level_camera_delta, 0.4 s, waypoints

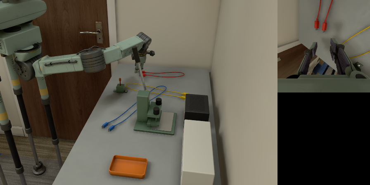R -12 721 1503, -13 86 49, 19 50 -84, 40. Base. Camera 815, 0 51 86, 100 1 0

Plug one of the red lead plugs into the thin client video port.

R547529523503515499500 B500500500
